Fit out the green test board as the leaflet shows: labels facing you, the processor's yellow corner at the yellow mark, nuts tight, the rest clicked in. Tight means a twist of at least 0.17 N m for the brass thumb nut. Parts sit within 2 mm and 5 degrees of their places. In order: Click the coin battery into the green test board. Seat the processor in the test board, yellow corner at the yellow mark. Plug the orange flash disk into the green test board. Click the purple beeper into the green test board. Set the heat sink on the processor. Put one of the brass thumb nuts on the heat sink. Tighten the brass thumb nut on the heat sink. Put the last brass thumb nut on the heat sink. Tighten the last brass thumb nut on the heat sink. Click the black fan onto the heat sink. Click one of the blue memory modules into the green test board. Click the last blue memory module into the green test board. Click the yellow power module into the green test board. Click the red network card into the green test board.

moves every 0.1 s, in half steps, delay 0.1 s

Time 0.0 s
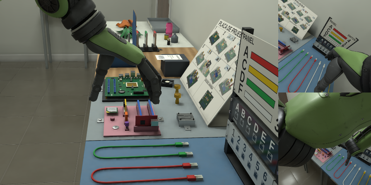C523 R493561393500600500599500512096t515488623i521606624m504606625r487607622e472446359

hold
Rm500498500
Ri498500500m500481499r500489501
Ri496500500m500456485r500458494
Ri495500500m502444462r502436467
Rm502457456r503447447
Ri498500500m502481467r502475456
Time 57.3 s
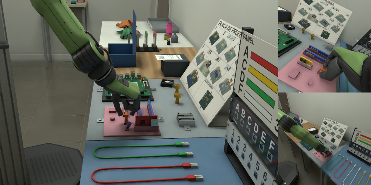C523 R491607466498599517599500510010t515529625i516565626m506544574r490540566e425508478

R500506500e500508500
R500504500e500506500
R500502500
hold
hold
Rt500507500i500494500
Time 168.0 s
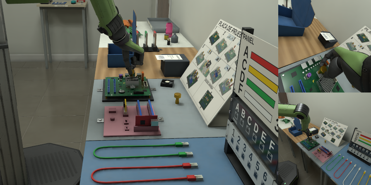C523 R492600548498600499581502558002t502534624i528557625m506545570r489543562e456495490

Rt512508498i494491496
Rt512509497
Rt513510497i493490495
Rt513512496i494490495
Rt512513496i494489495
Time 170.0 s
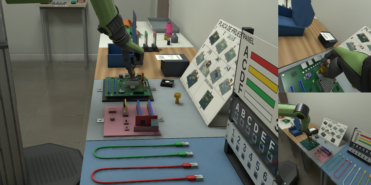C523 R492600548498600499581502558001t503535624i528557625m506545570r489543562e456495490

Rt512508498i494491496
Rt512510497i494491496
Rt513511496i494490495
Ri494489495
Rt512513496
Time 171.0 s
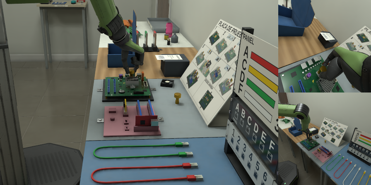C523 R493600548498600499581502558012t515528624i517564625m506545570r489543562e456495490

Rt493498500i506502500
Rt488503500i511498500
Rt487507500i513494500
Rt491508500i509493500
Rt499509500i501491499
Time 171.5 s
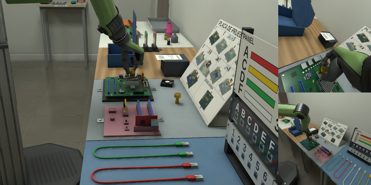C523 R492600548498600499581502558011t502528624i530564625m506545570r489543562e456495490

Rt507512499i494488497
Rt511514498i492486496
Rt512509499i494490497
hold
hold
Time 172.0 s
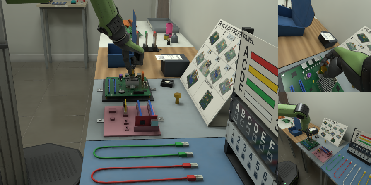C523 R492600548498600499581502558002t503534625i528558625m506545570r489543562e456495490

Ri496491496
hold
Rt510510498i495490496
Ri495490496
Rt510510497
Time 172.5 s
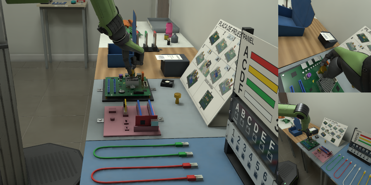C523 R492600548498600499581502558004t505532625i526559625m506545570r489543562e456495490

Ri496490496
Rt506512497i497490496
Rt501505499i500496498
Rt497499500i504503500
Rt497497500i503504500
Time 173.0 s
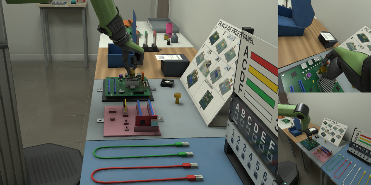C523 R492600548498600499581502558006t505531624i526560625m506545570r489543562e456495490

Rt501496500i499505500
Rt506495500i493506500
Rt511495500i490505500
Rt501500500i499500500
Rt500501500i499500500m500500501
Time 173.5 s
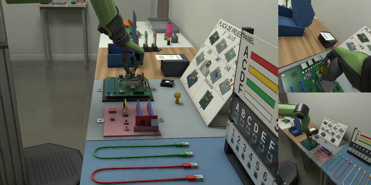C523 R492600548498600499581502558016t511525624i520568625m506545570r489543562e456495490

Rt503500500i496501500m500499504r501498504
hold
Rt505499500m500499503
R498502500i498500500
R496502499m500500501
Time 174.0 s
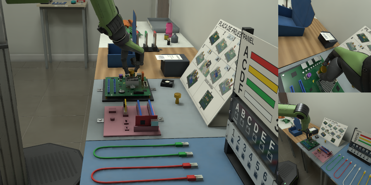C523 R492600548498600499581502558016t514525624i516568625m506544574r490541566e456495490

hold
hold
hold
Rt500505500i499496500
hold
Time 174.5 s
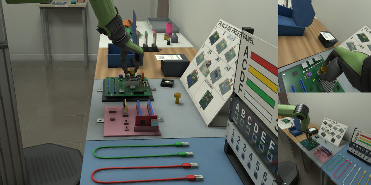C523 R492601548498600499581502558015t515526624i515568625m507544574r490541566e455496489

Rt500505500i500496500
R500500500t500505500i500501500
Rt501503499i501496499
Rt501507498i501491498m500500498r500500498
Rt501511496i502486496m500500497r500500497
Rt501512496i502486496m500500497
Rm500500497r500500497
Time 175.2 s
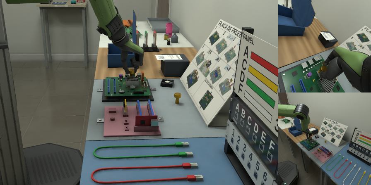C523 R492601548498600499581502558009t515531624i515565625m507544571r490541563e455496489

Rm500500497r500500497
Rt501512497m500500497
Rm500500497r500500497
hold
Rm500500497r500501497
hold
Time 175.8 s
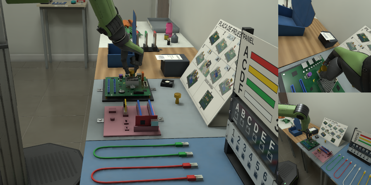C523 R492601548498600499581502558009t515531624i515565625m507544567r490541559e455496489

Rm500500497
Rm500500497r500501499
hold
hold
hold
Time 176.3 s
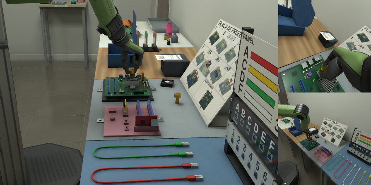C523 R492601548498600499581502558009t515531624i516565625m507544563r490542557e455496489

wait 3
Rt501511497i502489497m500500501r500500501
Rt500499500i500501500m500500502
Rt499495500i500505500m500500503r500499502
Rt495496500i504504500r500499503
Rt490500500i510500500m500500502
Rt486505500i514495500m500500502r500500502
Rt487507500i512493500
Rt495509500i505492499m500500502r500500501
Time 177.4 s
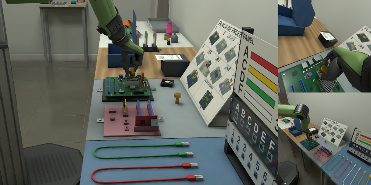C523 R492601548498600499581502558011t503530624i527566625m507544567r490541560e455496489

Rt504511499i497489498r500500501
Rt511514498i493486496
Rt513509499i494490497m500500501r500500501
hold
Rt512507499i495491497r500500501
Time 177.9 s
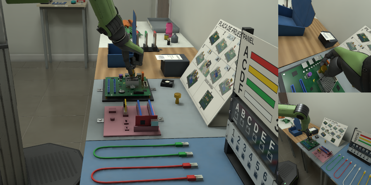C523 R492601548498600499581502558000t503537624i528559625m507544569r490541561e455496489

Rt512509497i494491496
Rt512510497i493490496
Rt513511496i493490496m500500501
Rt512512496i494488496
Rt511514495i495487496
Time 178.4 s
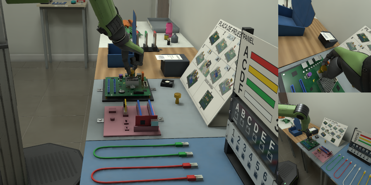C523 R492601548498600499581502558007t509532625i521563626m507544569r490541562e455496489

Rt510515495
Rt504500499i497501499
Rt502498500i499503500
Rt501496500i499505500
Rt498497500i501503500r500500501
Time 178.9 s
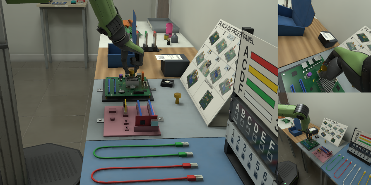C523 R492601548498600499581502558012t516529625i515567625m507544570r490541562e455496489

Rt492499500i508501500
Rt486503500i513497500
Rt485507500i515493500
Rt491508499i509492499
Rt500511499i501490498
